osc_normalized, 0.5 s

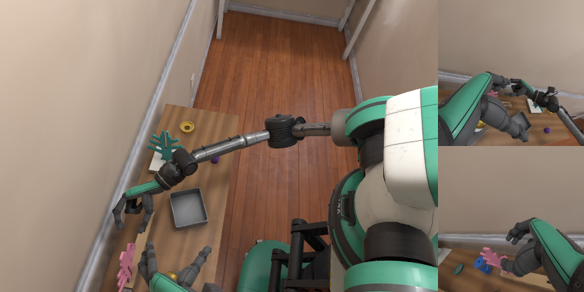R 604 117 205, -6 84 -54, 100 8 1, 36, tips 15 21 124, 24 73 125, 6 72 125, -10 40 66, -21 39 59. L 445 197 376, 10 -89 -45, -98 -18 13, 96, tips 15 12 123, 21 -106 124, 4 -106 125, -13 -107 122, -28 -104 102. Camera 367 396 1016, 8 -60 -80, -97 -24 9

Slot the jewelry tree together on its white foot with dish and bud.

[0.002, 0.086, -0.102, 0.002, 0.002, 0.026, 0.25, 0.000, 0.000, 0.000, 0.000, 0.000, 0.000, 0.000, 0.000, 0.000, 0.000, 0.000, 0.000, 0.000, 0.000, 0.000, 0.000, 0.000, 0.000, 0.000, 0.000, 0.000, -1.00, 0.000, 0.000, 0.000, 0.000, 0.000, 0.000, 0.000, 0.000, 0.000, 0.000, 0.000, 0.000, 0.000, 0.000, 0.000]
